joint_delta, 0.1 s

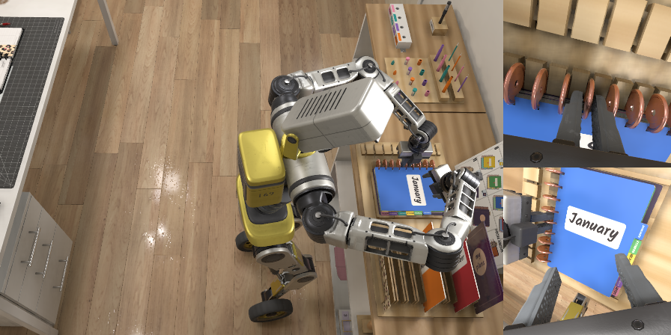R joints 106 33 -117 90 -58 53 26, 495 -77 986, 3 42 -91, 29 -87 -40, 61. L joints 85 17 -109 71 -88 69 133, 512 88 846, 0 0 -100, 98 -18 0, 12. Torso joints 437. Base. Camera -236 -669 2310, 11 50 -86, 98 -19 1

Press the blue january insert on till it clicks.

R519498539458506600340470 L512496504507504512509500 B500500500
